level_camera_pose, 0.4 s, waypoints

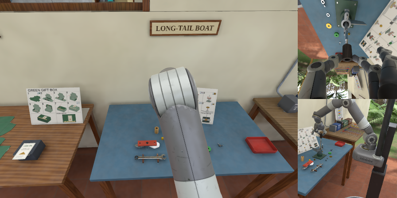R 270 629 631, 55 83 10, -8 -6 99, 26, tips 0 -26 175, 30 96 176, 0 23 178, -30 101 174. Base. Camera 927, 0 63 78, 100 0 0
R568657408555583510492494599026t500500500i500500500m500500500r500500500 B500500500

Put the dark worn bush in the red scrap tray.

R580654407556583509492494600012t500513496m500480492r500499500
